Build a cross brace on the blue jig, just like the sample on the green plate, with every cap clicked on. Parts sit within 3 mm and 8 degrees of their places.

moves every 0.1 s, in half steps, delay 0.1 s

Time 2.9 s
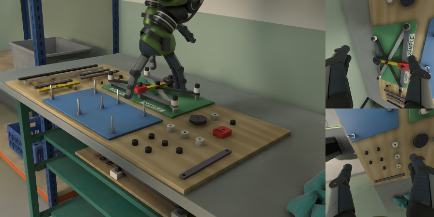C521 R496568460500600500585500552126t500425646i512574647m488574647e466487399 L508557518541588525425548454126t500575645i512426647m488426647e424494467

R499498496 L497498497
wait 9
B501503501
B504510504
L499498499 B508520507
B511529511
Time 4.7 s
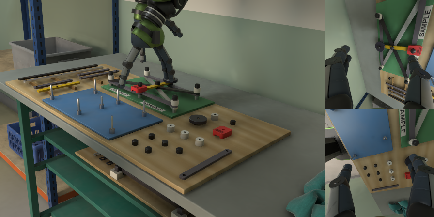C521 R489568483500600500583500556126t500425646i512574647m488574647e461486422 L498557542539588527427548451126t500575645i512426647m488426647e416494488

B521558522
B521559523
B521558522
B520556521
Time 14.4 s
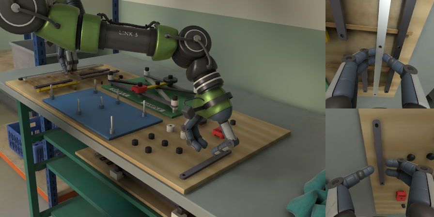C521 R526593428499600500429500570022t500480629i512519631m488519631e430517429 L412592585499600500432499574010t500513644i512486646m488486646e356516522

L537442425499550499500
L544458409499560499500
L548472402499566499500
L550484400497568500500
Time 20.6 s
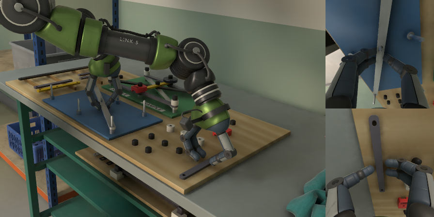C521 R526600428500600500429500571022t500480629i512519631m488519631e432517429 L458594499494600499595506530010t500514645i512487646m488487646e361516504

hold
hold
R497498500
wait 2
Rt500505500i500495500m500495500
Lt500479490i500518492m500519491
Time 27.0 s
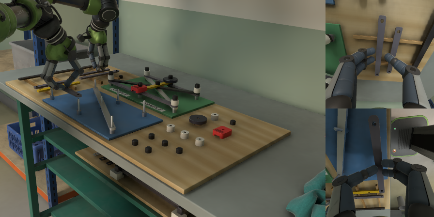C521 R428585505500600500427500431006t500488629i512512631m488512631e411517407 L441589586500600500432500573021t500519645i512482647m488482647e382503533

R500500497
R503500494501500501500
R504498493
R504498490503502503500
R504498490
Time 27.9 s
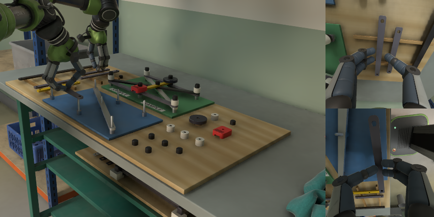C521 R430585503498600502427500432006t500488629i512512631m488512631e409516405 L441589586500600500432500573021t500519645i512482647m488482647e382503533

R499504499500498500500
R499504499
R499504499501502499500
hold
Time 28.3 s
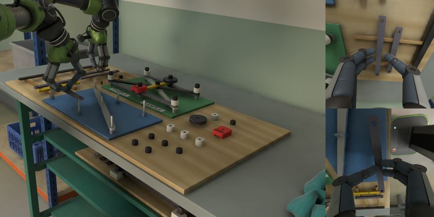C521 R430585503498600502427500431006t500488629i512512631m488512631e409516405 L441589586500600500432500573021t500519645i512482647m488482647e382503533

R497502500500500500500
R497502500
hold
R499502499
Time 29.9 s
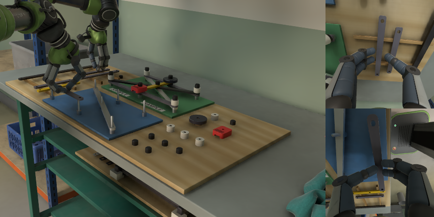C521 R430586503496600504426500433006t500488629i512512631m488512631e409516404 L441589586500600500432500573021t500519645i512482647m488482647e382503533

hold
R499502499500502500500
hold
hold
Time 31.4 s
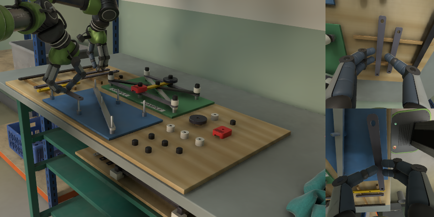C521 R430586503495600506427501432006t500488629i512512631m488512631e409516404 L441589586500600500432500573021t500519645i512482647m488482647e382503533

R497506500501502501500
hold
hold
hold
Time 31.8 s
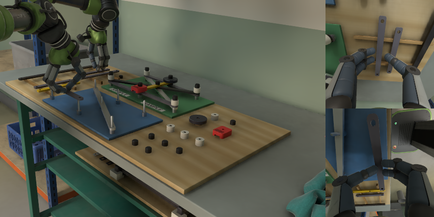C521 R430586503495600507426501432006t500488628i512512630m488512631e408516403 L441589586500600500432500573021t500519645i512482647m488482647e382503533

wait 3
R496506501501500501500
hold
R497506500501504501500
hold
R496506501499498501500
hold
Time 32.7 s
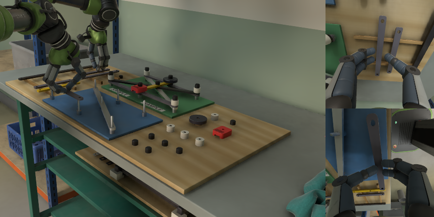C521 R430586503494600508426501433006t500488628i512512630m488512631e408516403 L441588586500600500432500573021t500519645i512482647m488482647e382503533

R496508501
R496508501501502501500
hold
hold
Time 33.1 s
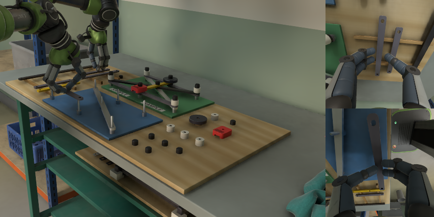C521 R430586504493600507426500432006t500488628i512512630m488512631e408516404 L441588586500600500432500573021t500519645i512482647m488482647e382503533

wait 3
R497502500
R496496501
R494492503
R493488504
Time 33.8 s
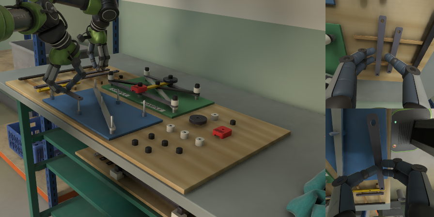C521 R429586504493599508426500433006t500488628i512512631m488512631e408516403 L441589586500600500432500573021t500519645i512482647m488482647e382503533

R492490506
R492494506
hold
R497498500i500489494m500487492
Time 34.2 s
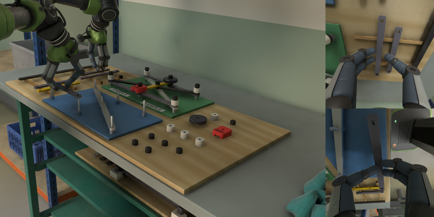C521 R428585505493599508426500433006t500488628i512512631m488512631e409516404 L441589586500600500432500573021t500519645i512482647m488482647e382503533

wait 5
R497500497
hold
hold
hold
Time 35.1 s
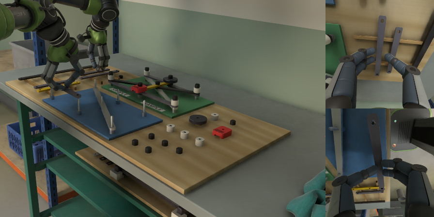C521 R428585505493599508426500433006t500488628i512512631m488512631e409516404 L441589586500600500432500573021t500519645i512482647m488482647e382503533

R499500499499500499500
R500502497
R500506500
R500506500500498500500
R499506499
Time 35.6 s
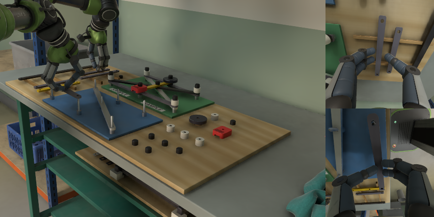C521 R428586505494600507426500433006t500488628i512512631m488512631e409516404 L441589586500600500432500573021t500519645i512482647m488482647e382503533

R499504499500496500500
R499504499501498499500
R499504499501504499500
hold
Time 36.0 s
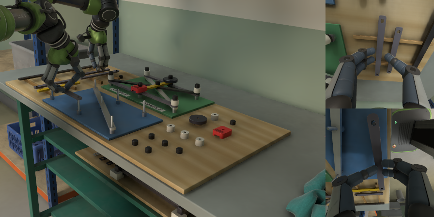C521 R428587505494600507427500432006t500488628i512512631m488512631e409516404 L441589586500600500432500573021t500519645i512482647m488482647e382503533

R497502500500500500500
R497502500500496500500
R499502499500498500500
hold
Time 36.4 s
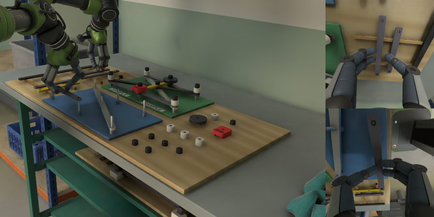C521 R428587505494600507427500432006t500488628i512512631m488512631e409516404 L441589586500600500432500573021t500519645i512482647m488482647e382503533

hold
R499500499
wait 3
R499502499 L499500499
R499506499 L499504499
R497508500501502501500 L499508499
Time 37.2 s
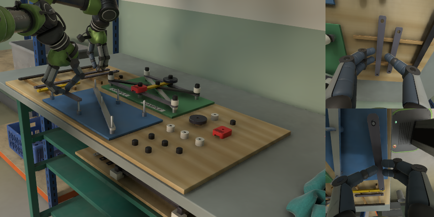C521 R428588505494600507427500432006t500488628i512512631m488512631e409516404 L441589586500600500432500573021t500519645i512482647m488482647e382503533

R497510500i500489495m500487491 L499510499
R499510499 L500510497
R499512499500500500500 L500510497
R499512499 L500512497
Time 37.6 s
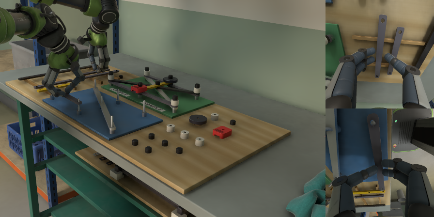C521 R428590505493599508426500433006t500488628i512512631m488512631e409516405 L441591586500600500432500573021t500519645i512482647m488482647e383503533

R499510499 L499512499
R499510499 L497510497
R499510499 L499510499
R499512499 L499510499
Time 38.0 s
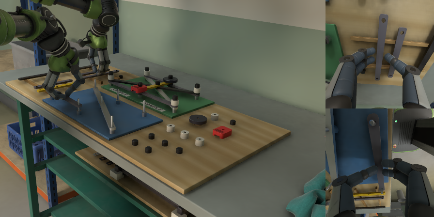C521 R428592505493599508426500432006t500488628i512512631m488512631e409516405 L441593586500600500432500573021t500519645i512482647m488482647e384501534

R499510499 L499510499
R497510500 L499510499
R497510500 L499510499
R499510499
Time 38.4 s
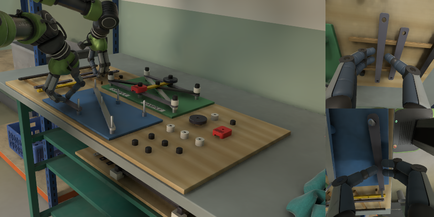C521 R428594505493599507426500432006t500488628i512512631m488512631e409517406 L441595586500600500432500573021t500519645i512482647m488482647e386500535

R499508499
R499504499 L499500499
R499502499
hold
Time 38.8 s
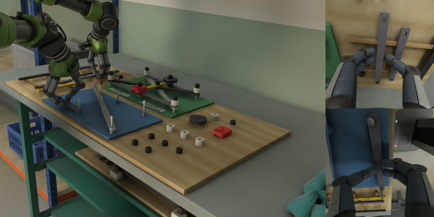C521 R428595505493599507426500432006t500488628i512512631m488512631e409517406 L441596586500600500432500573021t500519645i512482647m488482647e386500535

hold
Rt500507496i500494498m500493496 Lt500495500i500505500m500506500
Rt500499500i500499500m500499500
Rt500498500i500501500m500502500 Lt500495500i500505500m500506500
Rt500497500i500503500m500503500 Lt500499500m500501500
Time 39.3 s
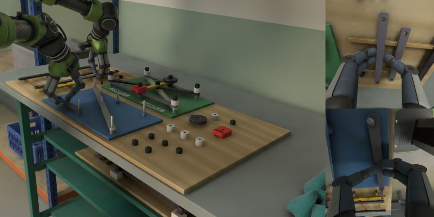C521 R428595505493599507426500433007t500488628i512512631m488512631e409517406 L441596586500600500432500573014t500516646i512485647m488485647e387499536

Rt500496500i500505500m500505500 Lt500491496i500507497m500508497
Rt500495500i500507500m500507500 Lt500482491i500513494m500514493
Rt500495501m500505500 Lt500476487i500519491m500520490
Lt500478489m500519491
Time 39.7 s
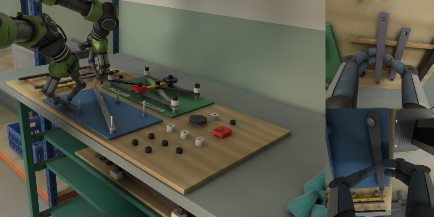C521 R428596505493599508426500433017t500483628i512517631m488517631e409517406 L441596586500600500432500573011t500514644i512486646m488487647e387499535

Ri500501500
hold
R499492499
R499478499m500500499
R507458493500504500500 L499490499
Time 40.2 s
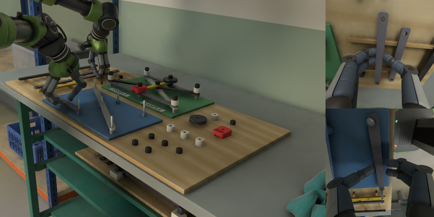C521 R428596505493599508426500432021t500480629i512519631m488519631e409517406 L441596586500600500432500573010t500513644i512486646m488487647e387499535

R521442481500508500500 L497476497
R545434465499518499500 L498458484500506500500
R571438444497528497500 L501444465499514499500
R594448429497536497500 L505440435499528499500
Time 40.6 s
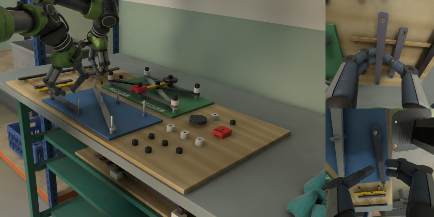C521 R432586502494599508423500436021t500480629i512519631m488519630e407516402 L441593585500600500433500574010t500513644i512486646m488487646e384502534

R608464418497542497500 L509446402499540499500
R613478415497544497500 L512458375497552500500
R615488414494546497500 L514472360497558500500
R618494414494546497500 L515482356497560500500
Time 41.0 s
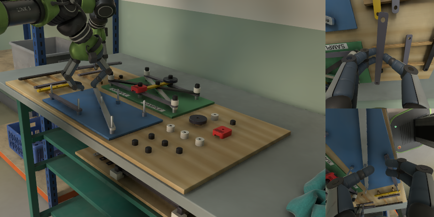C521 R451579489496600508410500457021t500480629i512519631m488519630e398514400 L443583570501600499451501587010t500513644i512486646m488487646e373510522

R618496414494546497500 L515490356497560500500
R618500414494544497500 L515496356497562500500
R618500414494544497500 L515498356496562499500
R618500414494546497500 L514500354496562499500
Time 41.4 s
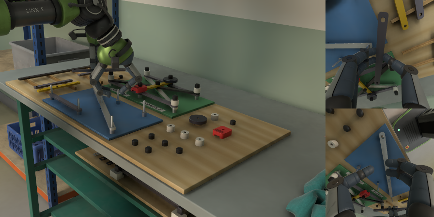C521 R472578473498600506401499484021t500480629i512519631m488519630e392515409 L446581543500600498487502599010t500513644i512486646m488487646e364515512

R619500412494546497500 L514500354496560499500
R619500412496546499500 L516500354497560500500
R619498412496546499500 L516498354497560500500
R618498414494546500500 L515498356496560501500
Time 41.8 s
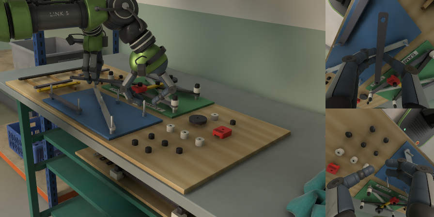C521 R494578458500600504401499512021t500480629i512519631m488519630e399518421 L449581517499600497525503597010t500513644i512486646m488487647e360516506

R616498415494544500500 L515500358496560501500
R608498421494542500500 L514500368496556501500
R595498431496536499500 L511502382497550500500
R573498445496528499500 L507504409497538500500
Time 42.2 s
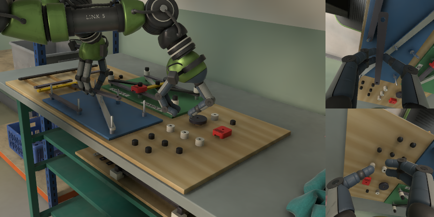C521 R515578442500600503408499539021t500480629i512519631m488519630e415519427 L452581491496600497559505580010t500513644i512486646m488487647e361515501

R552498461496520499500 L503510442497524500500t500480491i500519491m500520491
R532496476497514500500 L500512472497512500500
hold
L497502497499502499500
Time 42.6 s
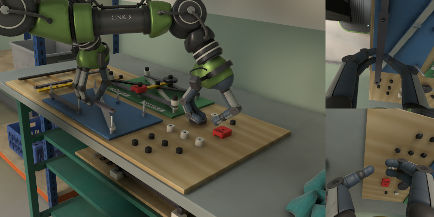C521 R526578434500600501415499552021t500480629i512519631m488519630e426518429 L454583478495600497573506568010t500514644i512487646m488487646e363515498

hold
L497498500499500499500
hold
hold
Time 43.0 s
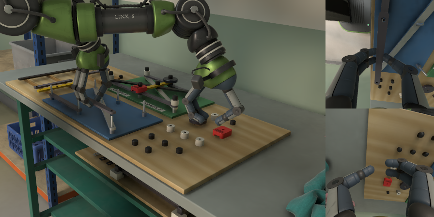C521 R527578434500600501415499553021t500480629i512519631m488519630e427518429 L454583478495600496574506567010t500514644i512487646m488487646e363515498

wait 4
R496496501 L499498501
hold
hold
hold
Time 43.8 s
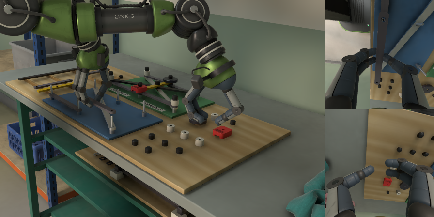C521 R527578434500600500415500553021t500480629i512519631m488519630e427518429 L454583478496600496573506568010t500514644i512487646m488487646e363515498

hold
L496502501
L496504501
L496506501
L496506501
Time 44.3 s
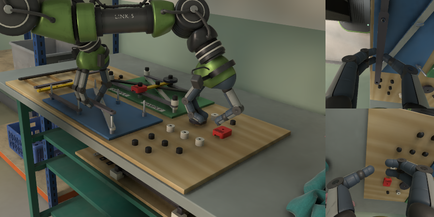C521 R527578434500600500415499553021t500480629i512519631m488519630e427518429 L454584478495600496573506568010t500514644i512487646m488487646e363515498

L497506500
L497504500
L497504500499498499500
L497504500
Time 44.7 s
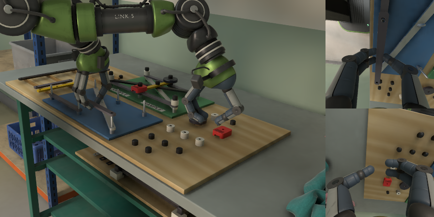C521 R527578434500600500415499553021t500480629i512519631m488519630e427518429 L454585478496600496573506568010t500514644i512487646m488487646e363515498

L497504500500502500500
L499502499500504500500
L497502500500502500500
L496502501500498500500
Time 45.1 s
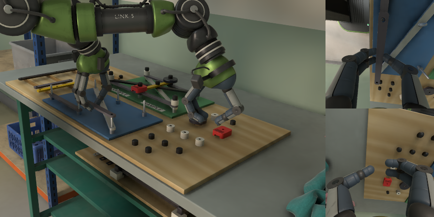C521 R527578434500600500415500553021t500480629i512519631m488519630e427518429 L454586478496600495574506567010t500514644i512487646m488487646e363515498

L496504501
L497504500
hold
hold
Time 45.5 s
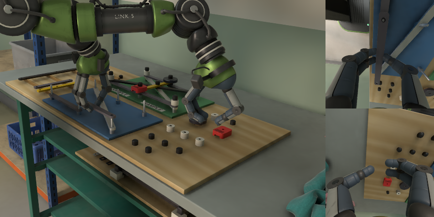C521 R527578434500600500415499553021t500480629i512519631m488519630e427518429 L454587478495600495573506568010t500514644i512487646m488487646e363515498

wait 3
L497500500
L499506499
L499510499
L497510500501502499500
